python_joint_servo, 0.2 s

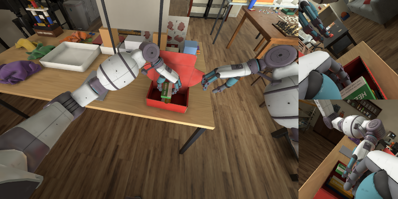R joints 57 41 -18 100 98 -90 -54, 655 -211 190, 0 27 -96, 1 96 27, 34, tips 21 31 153, 30 85 155, 6 85 154. L joints 71 30 -48 101 76 -80 -39, 670 4 116, 5 1 -100, 1 100 1, 53, tips 21 -20 153, 30 -93 154, 6 -93 154. Torso joints 476. Base. Camera 191 15 630, 60 12 -79, 20 -98 0
right.servo_j([0.988, 0.711, -0.316, 1.748, 1.706, -1.562, -0.950])
right.gripper.move(0.034)
right.move_thumb(0.021, 0.031, 0.153)
right.move_index(0.030, 0.085, 0.155)
right.move_middle(0.006, 0.085, 0.154)
left.servo_j([1.231, 0.516, -0.835, 1.755, 1.332, -1.399, -0.683])
left.gripper.move(0.053)
left.move_thumb(0.021, -0.020, 0.153)
left.move_index(0.030, -0.093, 0.154)
left.move_middle(0.006, -0.093, 0.154)
torso.move(0.476)
base.move(0.000, 0.000, 0.000)

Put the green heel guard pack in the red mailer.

right.servo_j([0.988, 0.711, -0.317, 1.747, 1.706, -1.563, -0.951])
right.move_index(0.030, 0.086, 0.155)
left.servo_j([1.238, 0.497, -0.844, 1.717, 1.339, -1.400, -0.724])
left.gripper.move(0.038)
left.move_thumb(0.022, -0.033, 0.151)
left.move_index(0.030, -0.084, 0.153)
left.move_middle(0.006, -0.090, 0.153)
